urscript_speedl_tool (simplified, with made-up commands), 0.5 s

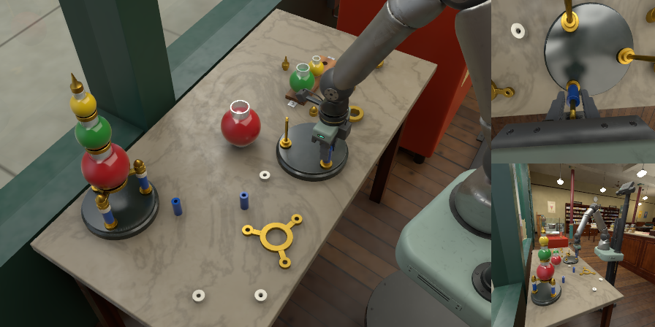R 180 1000 866, 0 100 0, 55 0 84, 29. Base. Camera 1085, -2 77 64, 100 3 0

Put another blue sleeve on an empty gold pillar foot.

speedl(in_tool([0.000, 0.000, -0.026, 0.00, 0.00, 0.00]), a=5)
rq_move(177)
set_base([0.000, 0.000, 0.000])
